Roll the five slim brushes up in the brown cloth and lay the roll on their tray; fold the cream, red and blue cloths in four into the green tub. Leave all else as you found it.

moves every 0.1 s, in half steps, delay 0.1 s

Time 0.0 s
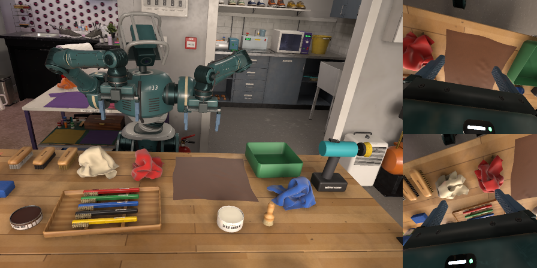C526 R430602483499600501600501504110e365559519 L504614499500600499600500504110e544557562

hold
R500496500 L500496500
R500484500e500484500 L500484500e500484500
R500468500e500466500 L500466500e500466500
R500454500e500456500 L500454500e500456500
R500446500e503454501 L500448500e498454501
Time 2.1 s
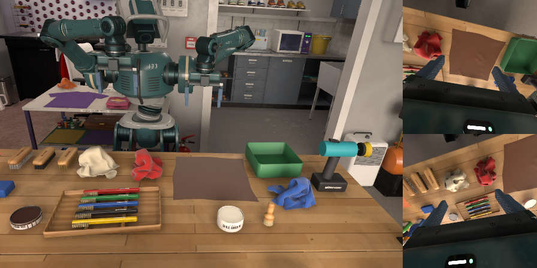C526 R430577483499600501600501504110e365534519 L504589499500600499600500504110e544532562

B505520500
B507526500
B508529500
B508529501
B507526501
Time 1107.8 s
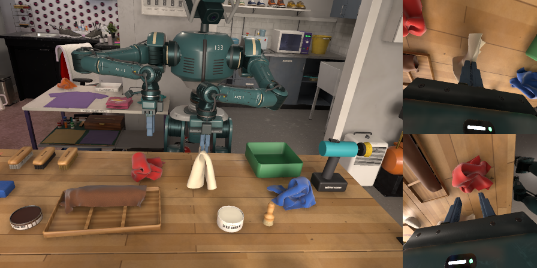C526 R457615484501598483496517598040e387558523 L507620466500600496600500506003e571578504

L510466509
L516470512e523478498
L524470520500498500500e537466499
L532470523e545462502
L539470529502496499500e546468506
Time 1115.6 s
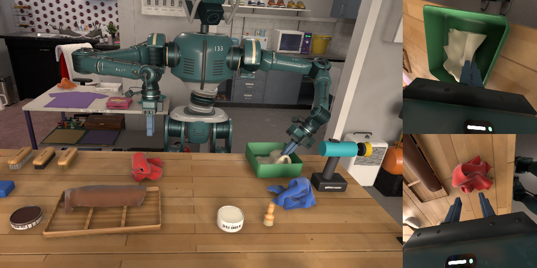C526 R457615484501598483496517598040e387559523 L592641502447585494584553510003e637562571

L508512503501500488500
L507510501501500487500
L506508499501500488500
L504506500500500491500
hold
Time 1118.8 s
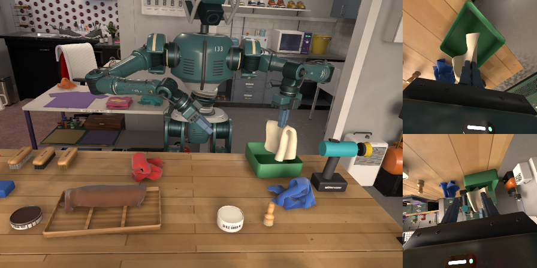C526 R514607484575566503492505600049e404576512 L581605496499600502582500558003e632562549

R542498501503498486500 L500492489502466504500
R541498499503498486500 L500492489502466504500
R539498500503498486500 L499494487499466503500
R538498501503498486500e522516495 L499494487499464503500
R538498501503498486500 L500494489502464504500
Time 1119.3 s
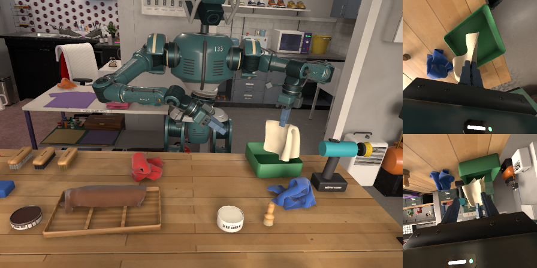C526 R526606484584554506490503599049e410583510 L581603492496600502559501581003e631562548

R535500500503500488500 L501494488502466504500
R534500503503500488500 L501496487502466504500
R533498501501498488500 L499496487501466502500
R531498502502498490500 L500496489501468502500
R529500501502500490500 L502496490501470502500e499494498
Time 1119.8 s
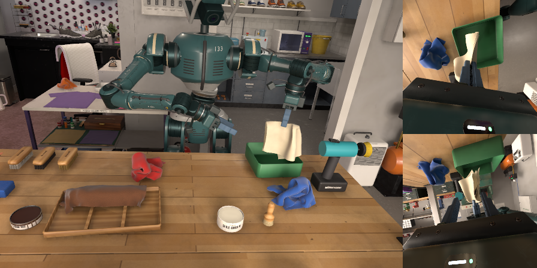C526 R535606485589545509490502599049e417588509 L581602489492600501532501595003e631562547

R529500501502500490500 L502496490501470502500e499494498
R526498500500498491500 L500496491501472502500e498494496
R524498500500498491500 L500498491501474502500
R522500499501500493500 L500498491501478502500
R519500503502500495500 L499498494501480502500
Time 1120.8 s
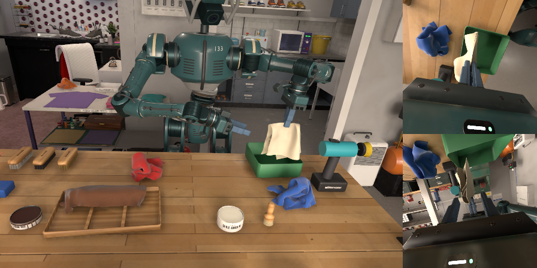C526 R547606485594531512488500599049e427596509 L582600485489599499488500599003e631561546

hold
hold
hold
hold
hold
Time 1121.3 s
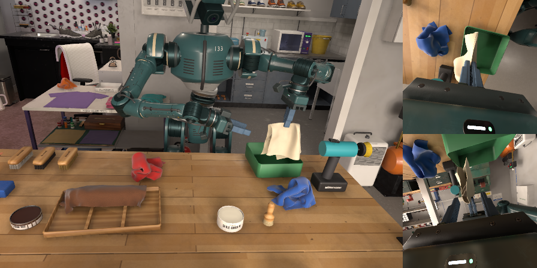C526 R547606485594531511488500599049e427596510 L582600485489599499488500599003e631561546

hold
hold
hold
hold
R494498501501500497500 L497488497
R485496500501502493496 L492476497
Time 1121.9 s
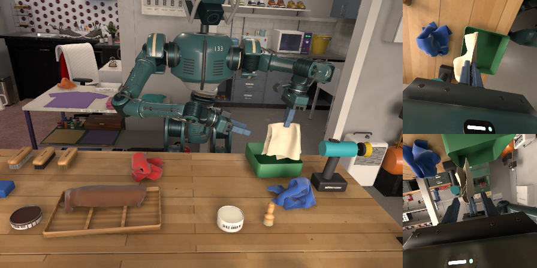C526 R547605485595531511488500599049e427596510 L582600485489599499488500599003e631561546

R480496500501504488500 L488466497499502503500
R478494501501504488494 L484460498
R476494500501502488500 L484458498501502502500
R476492500501502487500 L483458496501502502500
R476494500501504487500 L481460495499502503500
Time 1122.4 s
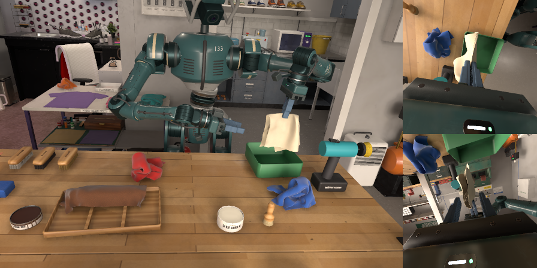C526 R541604485597521509491500600043e422601514 L578590484487599499490500600003e629559542

R476496500501504488495e479516522 L481462495499502503500
R478496499500504489500 L477466497499504503500
R478496499500504489497 L474468496499504503500
R478496499500504491500 L470470496499506503500
R478496499500504491497e492506512 L466470497499506503500e486478478
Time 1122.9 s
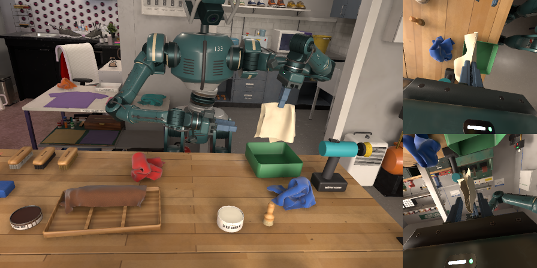C526 R535603484599510505495500600035e417606521 L572580483485599499493500600003e626556537

R479496496500504491500e487512521 L463470496498506501500e486468482
R479496496500504491497 L463472496498506501500e486468482
R481496497501504493500 L468476497499506503500e486478484
R483498496499504494497 L471478498499506503500
R486498497499502494500 L475482498499506503500
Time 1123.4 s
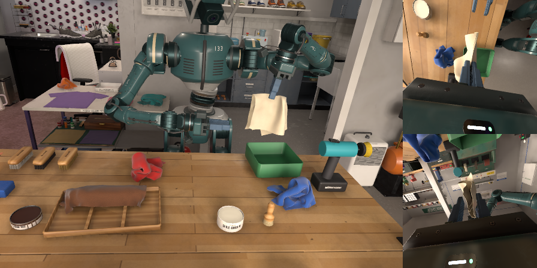C526 R529602484600503501499500600026e414609526 L562573482483598498499502600003e622550531

R488498499500502496500 L479486498e489482490
L488492499500502500500
hold
hold
hold
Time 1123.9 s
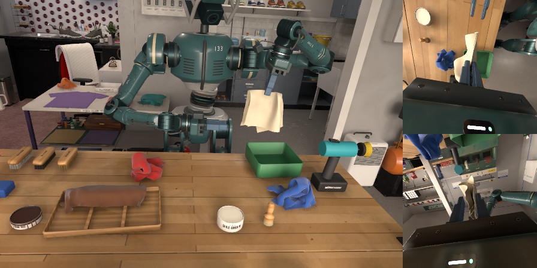C526 R527601483600500500500500600026e413610529 L558570482482598498502502600003e619547529

hold
hold
hold
hold
hold
hold
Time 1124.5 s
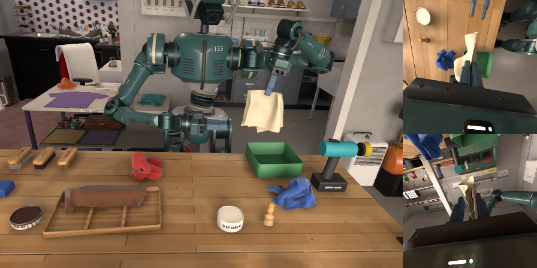C526 R527601483600500500500500600026e413610529 L558570482482598498502502600003e619547529

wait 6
R510492493500498500500
R521486489500494500497
R530482485500494500500
R536482482500494500500
R537484484500494500500
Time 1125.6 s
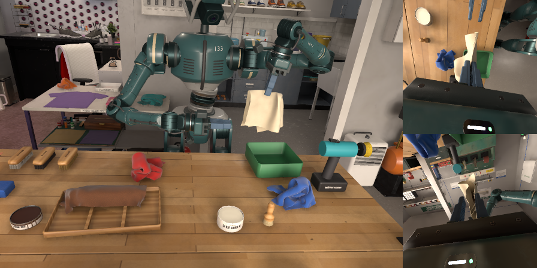C526 R531599481600500503497500600023e417609525 L559570482482598498502502600003e619547529

R536488488500494500500
R537492495500496500500
R538496501500498500497
R538500503
R538500503500498500500e527494486
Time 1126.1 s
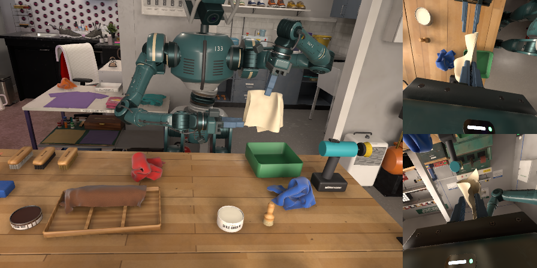C526 R541596479600500508492500600021e427608519 L558570482482598498502502600003e619547529

R531500502
R525498502
hold
hold
R500500500
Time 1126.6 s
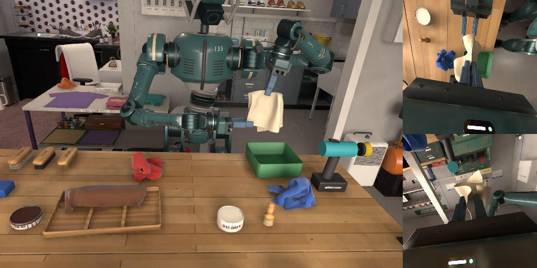C526 R549596479600500509491500600020e433607517 L559570482482598498502502600003e619547529

hold
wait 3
R499500498500500500480
hold
hold
hold
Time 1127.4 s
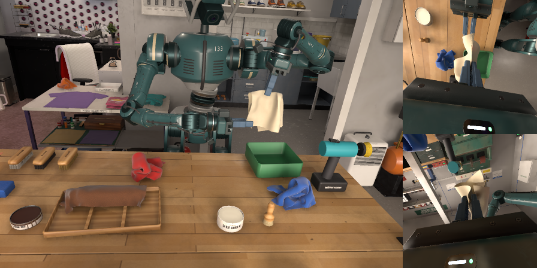C526 R549596479600500509491500600005e433607517 L558570482482598498502502600003e619547529

hold
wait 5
R498500501
R493494499499500503500 L496496502497506499500
R486490497501500506500 L490494502496514500500
R481486495501502508500 L485492500493518499500
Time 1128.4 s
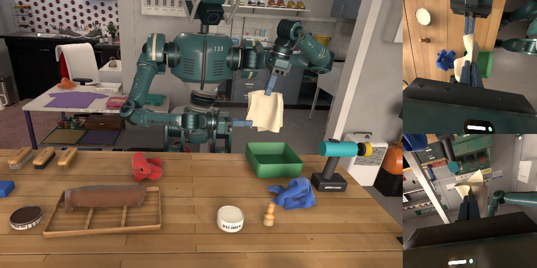C526 R549596479600500509491500600002e432607516 L558570482482598498502502600003e619547529

R475484493500502509500 L485490500493522499500
R473480494500500509500 L483488501493526499500
R472478495498500510500 L481488502492528497500
R469478494499502512500 L479488503490528498500
R466476493499502513500 L479486503490530498500
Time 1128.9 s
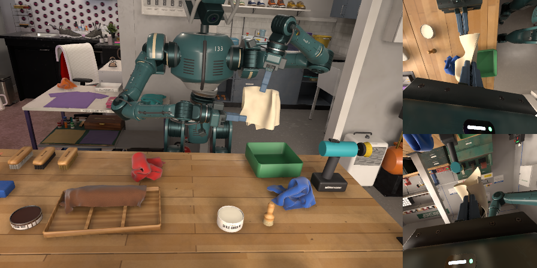C526 R542591478599509507493500600002e425600513 L554567482483598495525509596003e617546526

R464474492499502513500e464456487 L477486502490532498500
R464476492499502512500e465456489 L477486502490534498500e491482495
R464474494500500511500 L477486502488534499500e494472501
R464474494499500513500 L479486503488532499500
R466476493499502513500 L481486502490532498500
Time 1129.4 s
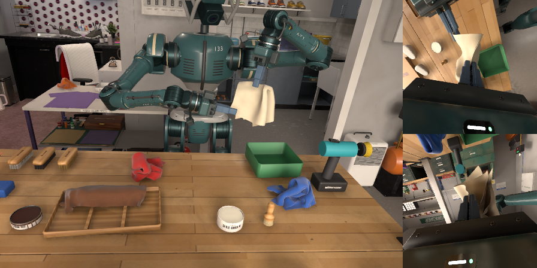C526 R532584476598521506494500600002e415589510 L547563483483598490554517583003e614542524

R468478492499502512500 L480486500490530498500
R468478492499502512500 L480486500490528498500
R471478493500502511500 L481488502491528500500
R473480494500502509500 L483490501493524499500
R476482495500500509500 L485492500495520498500
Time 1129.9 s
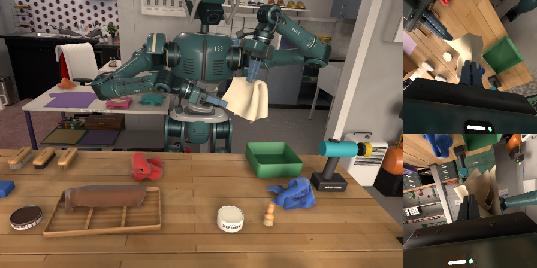C526 R523578474595532504496500600002e409579509 L542560483482597486575523562003e612540522

R481488495501500506500 L489492500495518498500
R486490497500502504500 L492494501496514500500
R493494499 L496496502497508499500
R497498499
L500500500500500500500
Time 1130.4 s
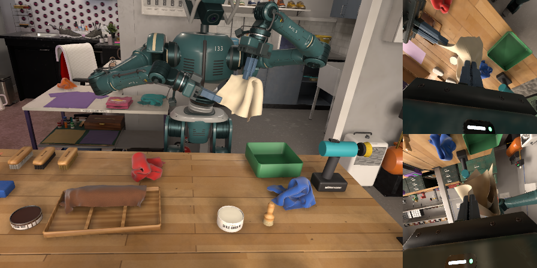C526 R519574473593537503497500600002e406575509 L539558483481597485583524550003e610540521

hold
hold
hold
L500500500500500500527
hold
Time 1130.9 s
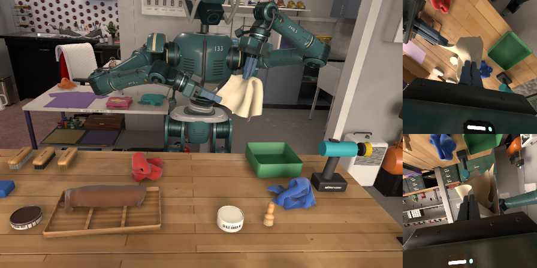C526 R519574473593537503497500600002e406575509 L539558483481597485583524550003e610540521

hold
hold
hold
hold
hold
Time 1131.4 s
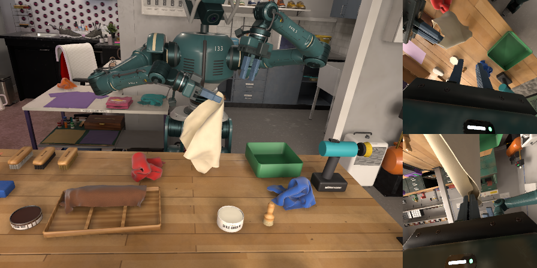C526 R519574473593537503497500600002e406575509 L539558483481597485583524550030e610540521

R497496499499500503500 L502500499500504500500
R494492501500500504500 L504500498498508501503
R489488500499500507500 L508500499496514502500
R487482501498500510500 L513498499496518502500
R483476501495500513500 L514498498494522501500
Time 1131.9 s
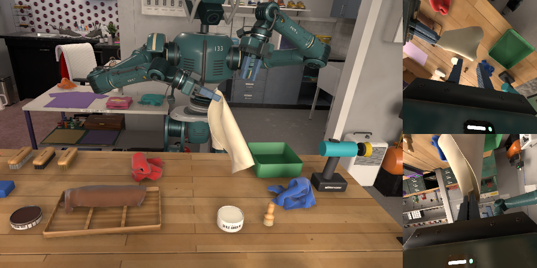C526 R517573473592540503497501600002e406573509 L540558483480597484586525544033e611540521

R480476500495500513500 L514498496494526501500
R478474501495500513500 L512498497492528501500
R478472501496500515500 L514498496493530503503
R479474503494500516500 L512500497493530503500
R481476502496502515500e492458501 L509502496493526503500
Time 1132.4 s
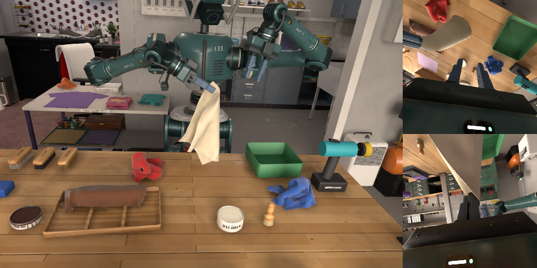C526 R512566473586552501496505600002e404564508 L544557482474595484594529520034e614543524

R481478502495502513500e497460499 L505500498491524504500
R481478502495502513500 L504502498489526505500e512506512
R481478502496502515500 L505504496489526505500
R481476502495500518500 L505504496490526507500
R480478500495502518500 L503506497489526509500
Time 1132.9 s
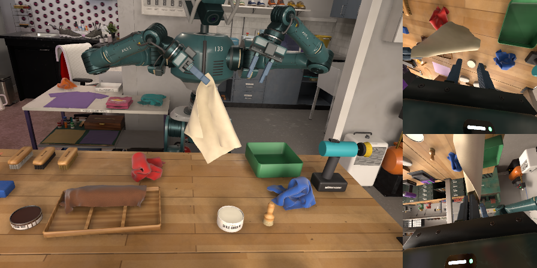C526 R507560473578563496497509600002e403554509 L546558481466593483594533493036e617546527

R480478500494502516500 L502508495488528512500
R481478502495502518500 L502510495486530513500
R481476502493504518500 L504510494486528513500
R481478502493504518500 L505510496487528515500
R479478503495502518500 L503510497485528515500
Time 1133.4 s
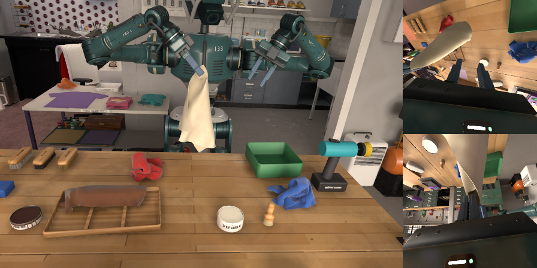C526 R501553474566575491497514599002e405545509 L546560480452586483584540464036e622553531

R481480502496502515500 L502512495485528515500
R483480501496502515500 L502514495485528515500
R483482501495502513500 L502514495485526515500
R486486502495502513500 L500514496485524515500
R489488500496502511500 L500514496483522516500
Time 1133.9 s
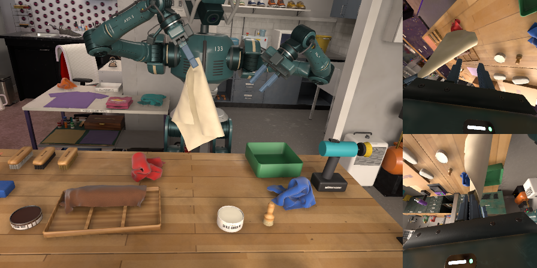C526 R496548474554583486497519598002e406538509 L547563479436576486565544438036e625560535

R491490500497502508500 L500516496483522516500
R494494501498502505500 L501514497485520515500
R496496502500500504500 L500514496485516515500
R498498501499500503500 L498516496483514516500
R500498500 L497518497481514517500
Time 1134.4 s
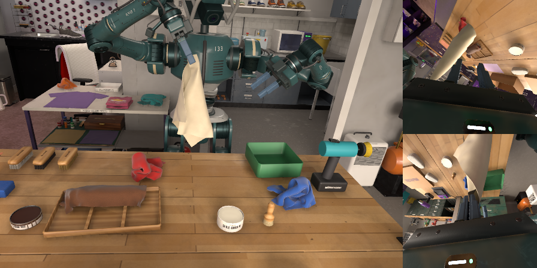C526 R494546474548586484497521598002e407535510 L547567477423563489545541420036e627566540

L492520497479514518500e506518519
L488524497478514519500
L485526496477514521500
L485526496475514522500
L483526496475512522500
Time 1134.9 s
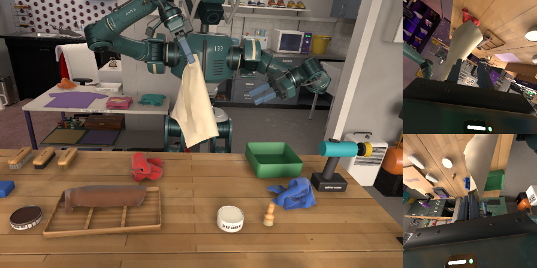C526 R494545474547586483497521598002e407534510 L545573476412546489527530408036e628573544

L481526497477512521500
L481526497477512521500
L481524495478512520500
L481522497479510518500
L484520498482510514500
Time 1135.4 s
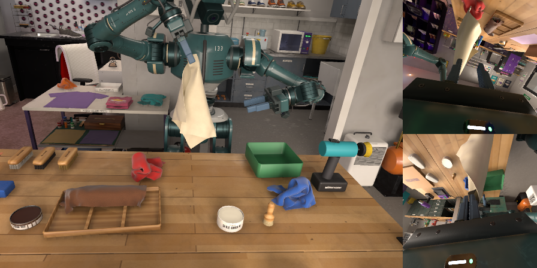C526 R494545474547586483497521598002e407534510 L540580475404525492511512401036e625584546

L488516499486508513500
L490512498489506509500
L495506498493504505500
hold
hold
